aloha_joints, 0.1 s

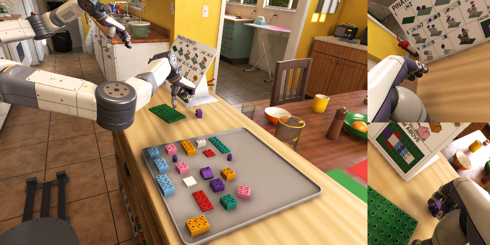R joints 72 50 -68 82 58 -64 34, 686 -325 74, 1 0 -100, 100 -2 1, 42, tips 15 8 125, 15 85 126, 6 43 75, -10 40 66, -21 39 60. L joints 90 18 -66 88 55 -97 60, 624 32 248, 0 0 -100, -100 0 0, 96, tips 15 12 123, 21 -106 124, 4 -106 125, -13 -107 122, -28 -104 102. Torso joints 705. Camera 29 -944 495, 64 59 -50, 69 -72 4
[1.576, 0.319, -1.160, 1.534, 0.956, -1.700, 1.047, 1.00, 0.015, 0.012, 0.123, 0.021, -0.106, 0.124, 0.004, -0.106, 0.125, -0.013, -0.107, 0.122, -0.028, -0.104, 0.102, 1.253, 0.880, -1.190, 1.435, 1.009, -1.113, 0.591, 0.43, 0.015, 0.008, 0.125, 0.015, 0.085, 0.126, 0.006, 0.043, 0.075, -0.010, 0.040, 0.066, -0.021, 0.039, 0.060, 0.705]

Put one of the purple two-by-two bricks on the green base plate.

[1.576, 0.320, -1.160, 1.534, 0.956, -1.700, 1.047, 1.00, 0.015, 0.012, 0.123, 0.021, -0.106, 0.124, 0.004, -0.106, 0.125, -0.013, -0.107, 0.122, -0.028, -0.104, 0.102, 1.277, 0.828, -1.168, 1.240, 1.117, -1.057, 0.345, 0.28, 0.015, 0.018, 0.125, 0.015, 0.075, 0.126, 0.006, 0.043, 0.075, -0.010, 0.040, 0.066, -0.021, 0.039, 0.060, 0.705]
